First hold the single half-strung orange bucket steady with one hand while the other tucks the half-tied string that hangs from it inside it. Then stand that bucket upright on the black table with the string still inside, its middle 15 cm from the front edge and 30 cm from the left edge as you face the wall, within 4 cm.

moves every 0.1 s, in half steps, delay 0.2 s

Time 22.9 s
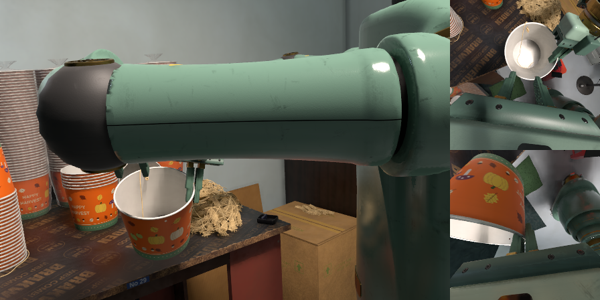C511 R475568467484595472596522517005e541504525 L452544444503580560600500496038e469506341

R483502507495506503500
R462506513491512503500
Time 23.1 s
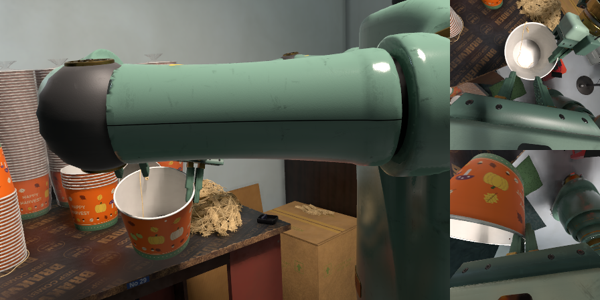C511 R475568467484595472596522517005e541504525 L452544444503580560600500496038e469506341

R438510524486518504500
R419514531482524505500
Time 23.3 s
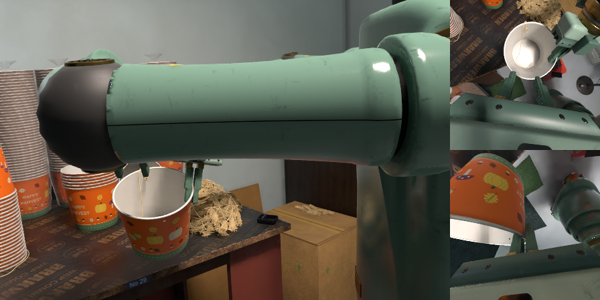C511 R474568467483594471596522516005e541504525 L452544444503580560600500496038e469506341

R409514536479528506500e469514486
R406514537479528506500
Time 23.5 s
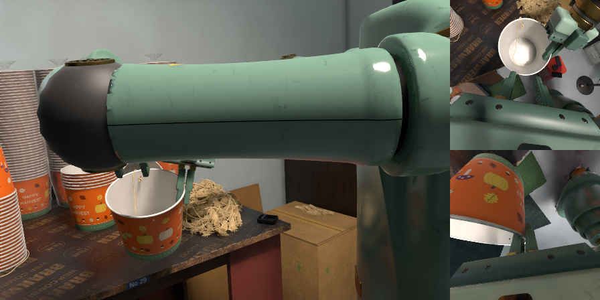C511 R468569470481592467597524509005e539506524 L452544444503580560600500496038e469506341

R406512537481528507500
R406514537479528506500
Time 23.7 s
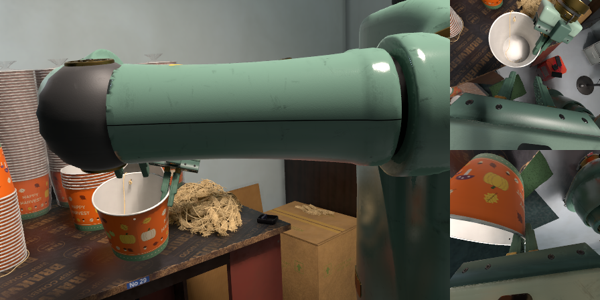C511 R458571473476589462597525498005e536507523 L452544444503580560600500496038e469506341

R406514537479528506500
R409514536481528507500
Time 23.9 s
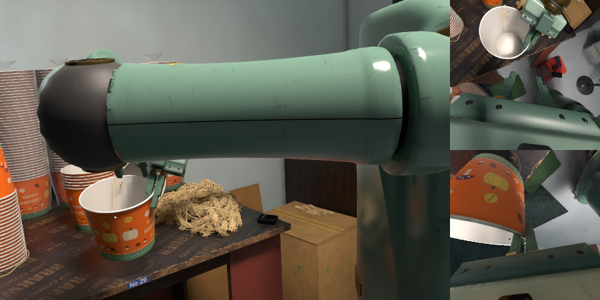C511 R449572477471586458596526487005e532510520 L452544444503580560600500496038e469506341

R421520531483524507500
R435528527486520506500
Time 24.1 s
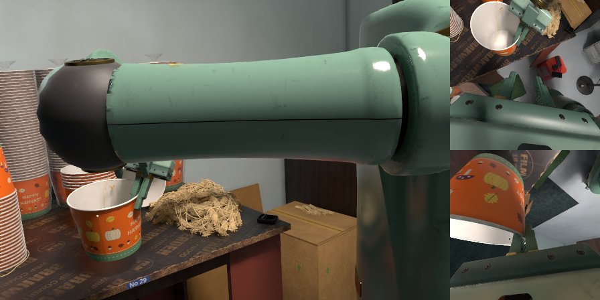C511 R439574481466582455593526475005e527513517 L452544444503580560600500496038e469506341

R458536518491514503500
R478540510497508503500
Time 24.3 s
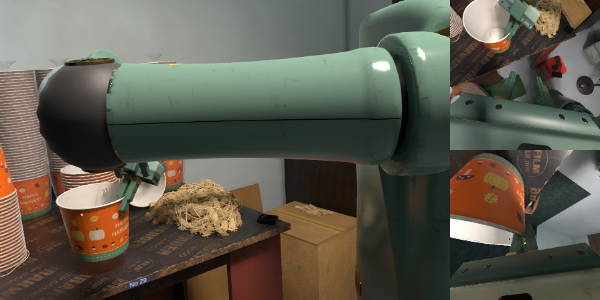C511 R430576485460578452591525466005e523517514 L452544444503580560600500496038e469506341

R491534503499504502500
R497526501
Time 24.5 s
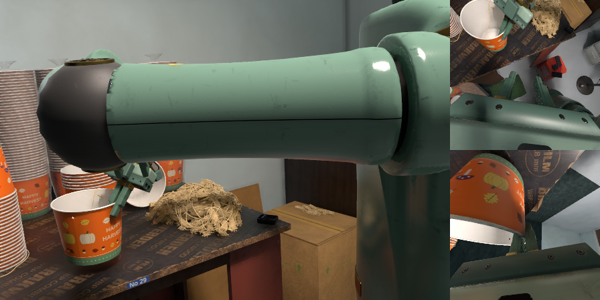C511 R425580487457576451588525460005e519521510 L452544444503580560600500496038e469506341

R501518498
R503512499
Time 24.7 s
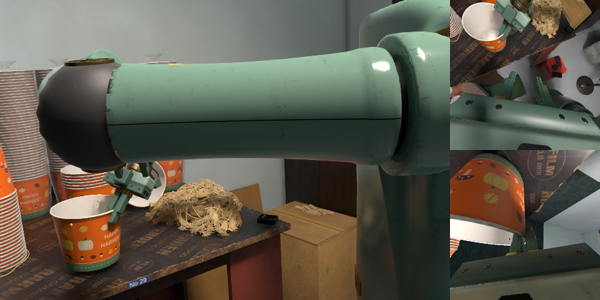C511 R424584488456576452588525459005e518523508 L452544444503580560600500496038e469506341

R503506499
R502506501
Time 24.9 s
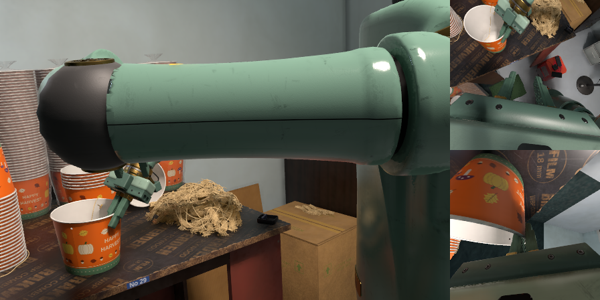C511 R424586488455575452587525458005e518525508 L452544444503580560600500496038e469506341

hold
hold
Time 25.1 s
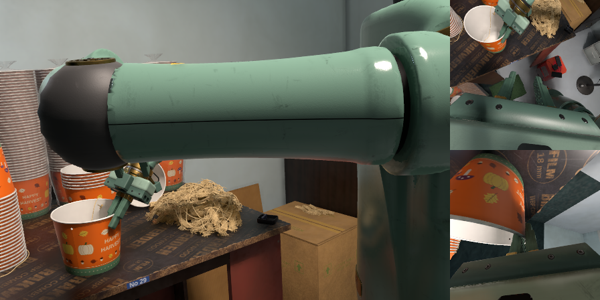C511 R424586487455575452587526459005e518525508 L452544444503580560600500496038e469506341

R500500500500500500500
hold
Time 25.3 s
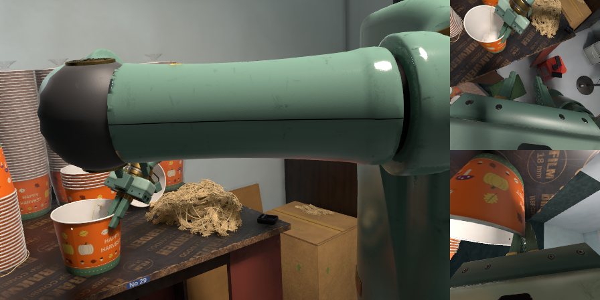C511 R424586487455575452587525459005e518525508 L452544444503580560600500496038e469506341

hold
hold
R500498500
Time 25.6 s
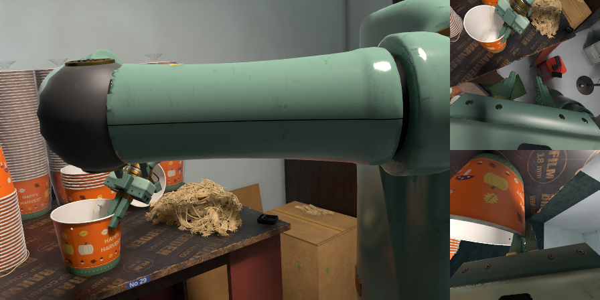C511 R424586488455575452587525458005e518525508 L452544444503580560600500496038e469506341

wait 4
R503498499500500500537
hold
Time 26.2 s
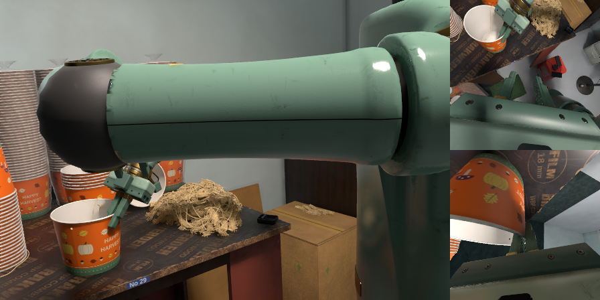C511 R424586488455575452587525458004e518525508 L452544444503580560600500496038e469506341

hold
R500500500
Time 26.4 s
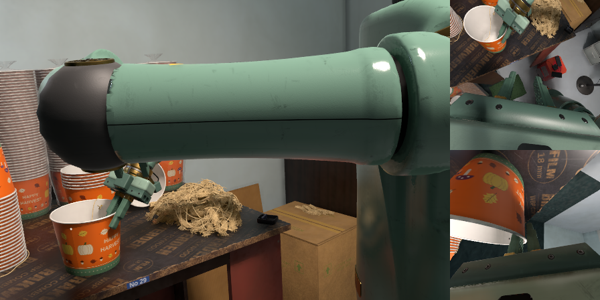C511 R424586487455575452587525459025e518525508 L452544444503580560600500496038e469506341

R505494504
R513486511
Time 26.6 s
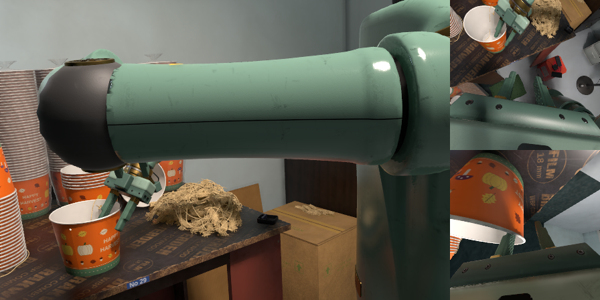C511 R424586487455575452587525458041e518525508 L452544444503580560600500496038e469506341

R521468521
R530452531
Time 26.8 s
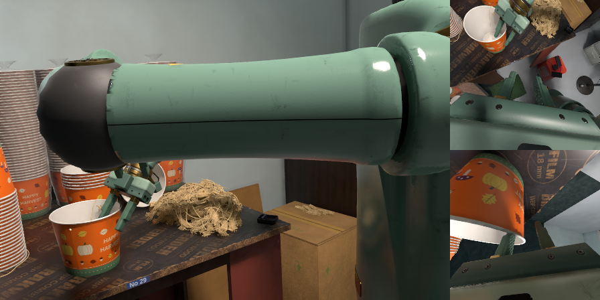C511 R424586488455575452587525459041e518524508 L452544444503580560600500496038e469506341

R533436534
R531430533
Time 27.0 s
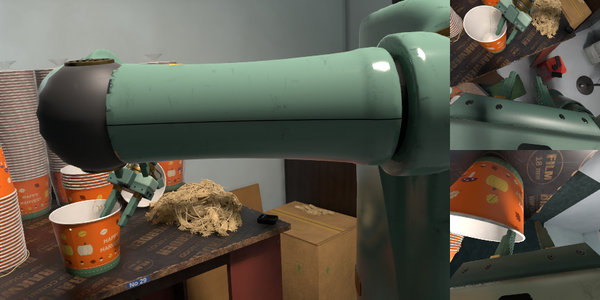C511 R426583490455575452587525458041e521523511 L452544444503580560600500496038e469506341

R526430529
R524436524
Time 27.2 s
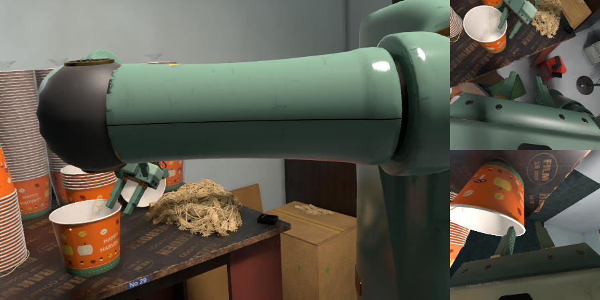C511 R430577493455575452587525458041e525520515 L452544444503580560600500496038e469506341

R521442521
R519448519
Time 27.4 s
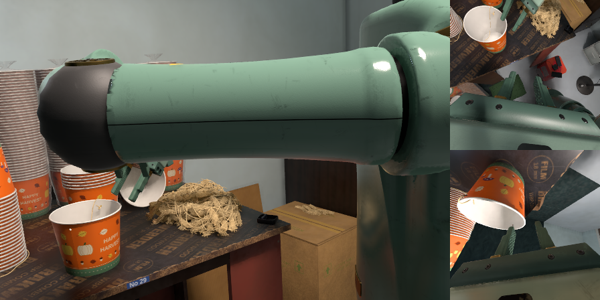C511 R433569497455575452587526458041e528516518 L452544444503580560600500496038e469506341

R515462511
hold
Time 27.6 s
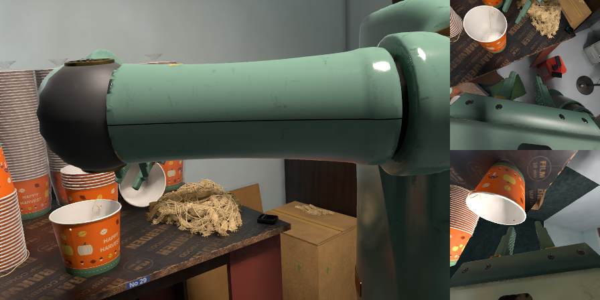C511 R435563499455575452587526458041e531514519 L452544444503580560600500496038e469506341

R502496501
hold
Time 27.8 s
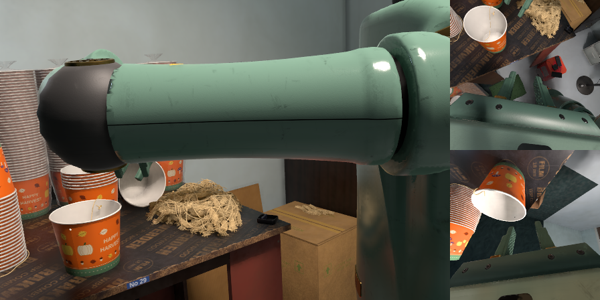C511 R436559501455575452587525458041e533512521 L452544444503580560600500496038e469506341

hold
hold
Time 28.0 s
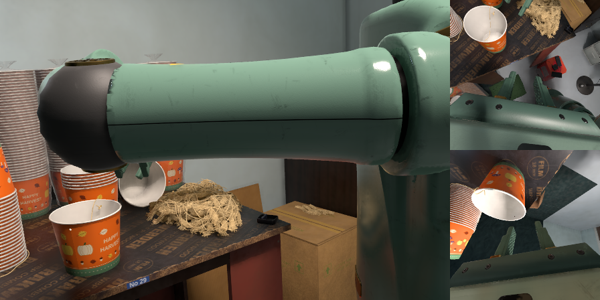C511 R437559501455575452587525458041e533512521 L452544444503580560600500496038e469506341

hold
hold
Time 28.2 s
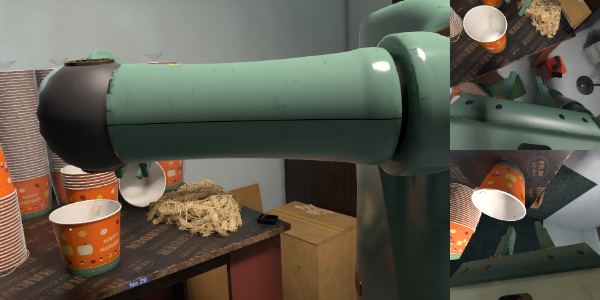C511 R437559501455575452587525458041e533512521 L452544444503580560600500496038e469506341

hold
hold
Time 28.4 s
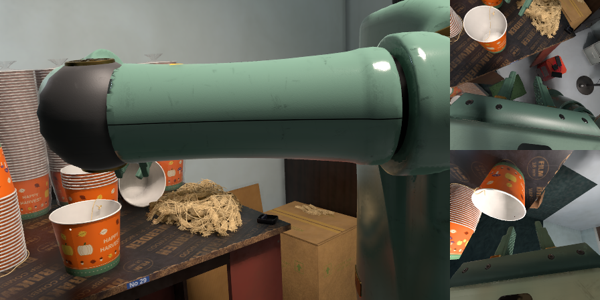C511 R437559501455575452587525458041e533512521 L452544444503580560600500496038e469506341

hold
hold
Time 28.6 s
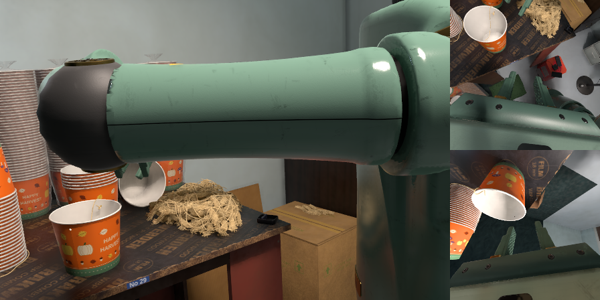C511 R437559501455575452587525458041e533512521 L452544444503580560600500496038e469506341

hold
hold
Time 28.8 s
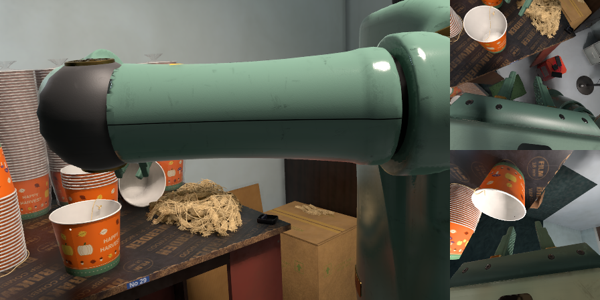C511 R437559501455575452587525458041e533512521 L452544444503580560600500496038e469506341

done
